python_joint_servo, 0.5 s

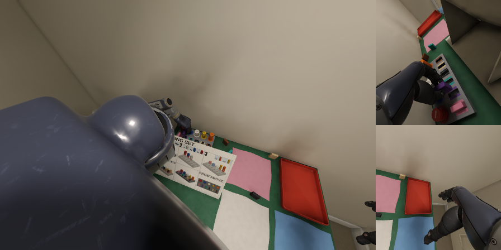R joints 59 57 -62 119 44 -98 34, 461 -239 377, 0 0 -100, 100 0 0, 96, tips 15 -12 123, 21 106 124, 4 106 125, -13 107 122, -28 104 102. L joints 96 64 -108 68 113 -62 -98, 355 449 115, 3 1 -100, -51 86 -1, 9, tips 15 -35 125, 24 -59 125, 7 -58 126, -10 -43 56, -22 -42 51. Torso joints 728. Base. Head 52 52. Camera 79 60 802, 38 48 -79, 79 -62 0
right.servo_j([1.038, 0.992, -1.087, 2.078, 0.765, -1.710, 0.592])
right.gripper.move(0.096)
right.move_thumb(0.015, -0.012, 0.123)
right.move_index(0.021, 0.106, 0.124)
right.move_middle(0.004, 0.106, 0.125)
right.move_ring(-0.013, 0.107, 0.122)
right.move_little(-0.028, 0.104, 0.102)
left.servo_j([1.669, 1.120, -1.889, 1.191, 1.966, -1.074, -1.718])
left.gripper.move(0.009)
left.move_thumb(0.015, -0.035, 0.125)
left.move_index(0.024, -0.059, 0.125)
left.move_middle(0.007, -0.058, 0.126)
left.move_ring(-0.010, -0.043, 0.056)
left.move_little(-0.022, -0.042, 0.051)
torso.move(0.728)
base.move(0.000, 0.000, 0.000)
head.move(0.906, 0.909)

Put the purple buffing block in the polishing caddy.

right.servo_j([1.037, 0.993, -1.086, 2.078, 0.766, -1.712, 0.593])
left.servo_j([1.622, 1.074, -1.899, 1.080, 1.996, -1.085, -1.807])
left.gripper.move(0.000)
left.move_thumb(0.017, -0.050, 0.119)
left.move_index(0.022, -0.052, 0.123)
left.move_middle(0.006, -0.050, 0.122)
left.move_little(-0.021, -0.041, 0.052)
